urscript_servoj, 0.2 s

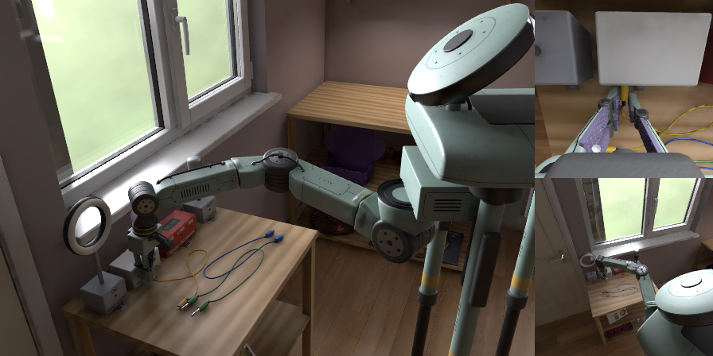R joints 41 100 -98 68 96 -81 48, 885 -97 810, 12 -5 -99, -37 -93 0, 12. Torso joints 596. Base. Camera 455 957 1664, 7 -88 -47, -100 -6 -3
servoj([0.7233, 1.7366, -1.7068, 1.1920, 1.6731, -1.4204, 0.8404])
rq_move(229)
set_torso([0.596])
set_base([0.000, 0.000, 0.0000])

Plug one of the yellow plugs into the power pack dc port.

servoj([0.7286, 1.7387, -1.7044, 1.2035, 1.6709, -1.4179, 0.8468])
rq_move(255)
